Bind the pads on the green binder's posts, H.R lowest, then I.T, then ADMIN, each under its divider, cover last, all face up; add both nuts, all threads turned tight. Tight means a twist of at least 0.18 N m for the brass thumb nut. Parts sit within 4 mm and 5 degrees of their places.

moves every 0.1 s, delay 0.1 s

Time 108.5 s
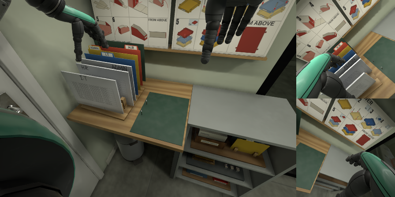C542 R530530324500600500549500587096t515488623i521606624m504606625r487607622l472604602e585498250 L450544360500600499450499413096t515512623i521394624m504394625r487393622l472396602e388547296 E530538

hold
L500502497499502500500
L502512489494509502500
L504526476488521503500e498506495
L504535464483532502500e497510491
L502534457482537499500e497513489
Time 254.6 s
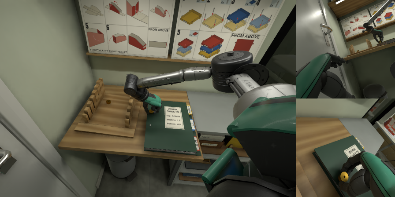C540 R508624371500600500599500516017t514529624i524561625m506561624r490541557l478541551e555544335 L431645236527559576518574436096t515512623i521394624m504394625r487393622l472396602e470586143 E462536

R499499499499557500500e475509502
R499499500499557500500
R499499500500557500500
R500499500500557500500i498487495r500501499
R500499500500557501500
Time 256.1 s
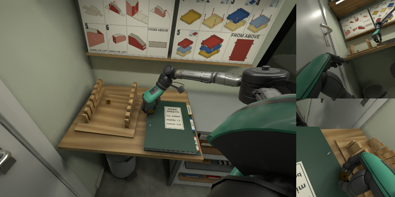C540 R507624371501600499407501463017t515529624i524562625m506561624r490543556l478542551e577549326 L430645236527559576518574436096t515512623i521394624m504394625r487393622l472396602e469586143 E462536

R500499499501547500500
R500500499501541500500t501516495i498491497m500495498
R499499500500527501500t501505499i499497499m500498499
R499499500500510501500t501500500i500501500m500501500
R500499500500487500500t501499500i500502500m500501500
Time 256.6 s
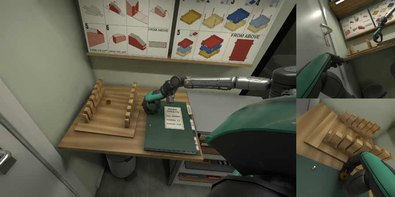C540 R507624372500600500404500528019t515528624i524562625m506561624r490543556l478542551e590543318 L430645236527559576518574436096t515512623i521394624m504394625r487393622l472396602e470586144 E462536

R500499499500469500500t501499500i500502500m500502500
R499499499500457500500t500498500i500502500m500502500
R499500499500449500500t500496500i500505500m500505500r500499501l500499501e469512521
R499500500500443501500m500507501r500499502
R499499500500441501500t500498500m500505501r500499505l500499504
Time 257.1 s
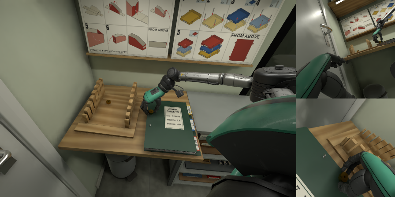C540 R507624371500600500410500456029t515524624i524568625m506567624r490542557l478541551e578548326 L430645236527559576518574436096t515512623i521394624m504394625r487393622l472396602e470586143 E462536

R500500499500440500500r500499504
R500500500501440499500r500499507l501499506
R500500500501440499500
R500499500501441498500r500499504l501499504
R501500500501441498500r500500502
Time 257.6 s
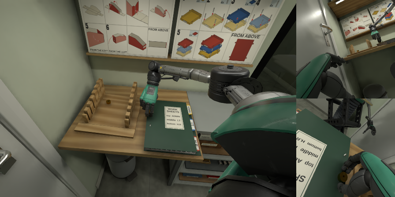C540 R507624371498600500494500400031t515523624i524569625m506569625r490540565l479539558e554552334 L431645236527559576518574436096t515512623i521394624m504394625r487393622l472396602e470586143 E462536

R501500500501440498500
R501500500501440499500e482491504
R501500500501440499500
R502500501501441499500
R502500501501441499500
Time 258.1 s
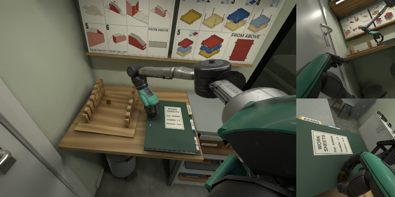C540 R507624371499600500583500445031t515523624i524569625m506569625r490540566l479539559e547549335 L431645236527559576518574436096t515512623i521394624m504394625r487393622l472396602e470586143 E462536

R501500501501441499500
R500499500501441499500
R500500500501441500500
R501500501500441500500
R501500501500442500500
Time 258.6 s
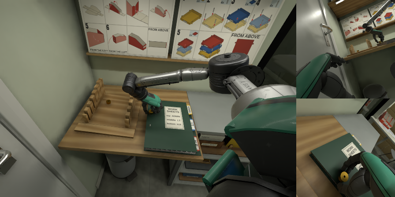C540 R508624371500600500589500545031t515523624i524569625m506569625r490540566l479539559e560544334 L431645236527559576518574436096t515512623i521394624m504394625r487393622l472396602e470586143 E462536

R500500500500442500500e542489487
R500500500500441500500
R500500500500441500500
R500499501501441500500
R500499501501441501500
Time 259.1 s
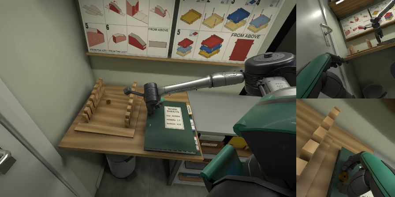C540 R507624371501600499516501599031t515523624i524569625m506569625r490540566l479539559e577540327 L431645236527559576518574436096t515512623i521394624m504394625r487393622l472396602e470586143 E462536

R501500501500448501500
R501499502500469501500
hold
R500500501500499501500
hold
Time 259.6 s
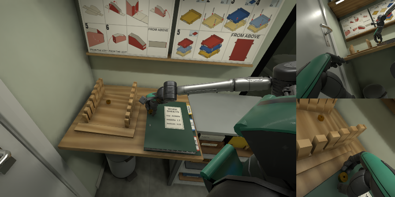C540 R507623371500600500458500591031t515523624i524569625m506569625r490540566l479539559e590540318 L431645236527559576518574436096t515512623i521394624m504394625r487393622l472396602e470586143 E462536

R500500500
hold
Rt500501500i500499500
Rt500504500m500499500
R500501500t500501500m500500501
R500501500t500505500i500495500m500496500
Rt499500500m500495500
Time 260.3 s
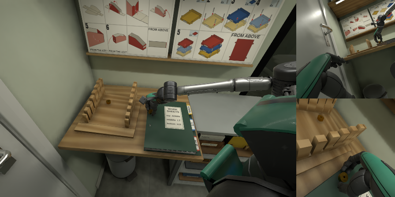C540 R507624371500600500458500591028t515525624i524568625m506569626r490540566l479539559e590540318 L431645236527559576518574436096t515512623i521394624m504394625r487393622l472396602e470586143 E462536

Ri500495500m500495500
Rt500499500i500495500m500495500
Rt500504500i500499500m500499500
Rt501513497i499496498m500496498r500500498l500500499
Rt502521494i499492497m500493496r500500497l500500497
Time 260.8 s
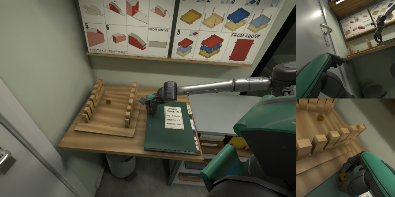C540 R507624371500600500458500591021t515526625i524562625m506562625r490540566l479539559e590540318 L431645236527559576518574436096t515512623i521394624m504394625r487393622l472396602e470586143 E462536

R500500501500501500500t502524492i498490497m500491496l501500497
R500500501500516500500r500500497
R500499501500539500500i498489497r500500497l501501498
R500499501500555500500t503522493l500500498e464499526
R499499501500560500500r500500497l500500498
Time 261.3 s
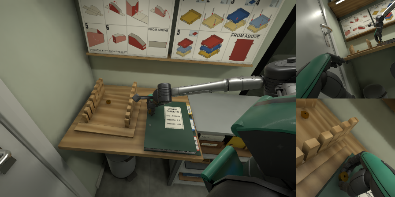C540 R507624371500600499491501600017t514529624i523561625m506561624r490540561l479540555e587541321 L430645236527559576518574436096t515512623i521394624m504394625r487393622l472396602e470586144 E462536

R500499500500560499500l500500498
R500499500500560499500r500501497l500501498
R500499500500560499500
R499499500500560499500e456508513
R499499500499560500500t505523493r499501498l500501499
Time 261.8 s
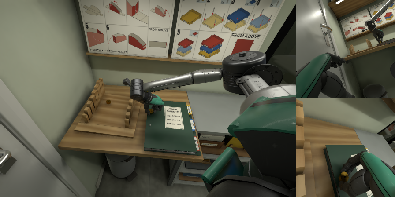C540 R508624371499600500582500558017t514529624i524561625m506561624r491541558l479540553e565542333 L431645236527559576518574436096t515512623i521394624m504394625r487393622l472396602e470586143 E462536

R499499499499560500500
R499499499499560500500
R499499500499560500500
R499499500499559500500
R499499500500559500500
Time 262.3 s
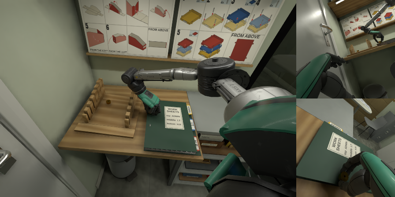C540 R507624371500600500586500449017t515530624i524562626m506562625r490542556l478541552e547549335 L431645236527559576518574436096t515512623i521394624m504394625r487393622l472396602e470586143 E462536

R499499500500559500500
R499499500499559500500e506504498
R499499500499559501500
R500499500500559501500
R500499500500558500500t502516495i498489496m499494498r500501499l500501499
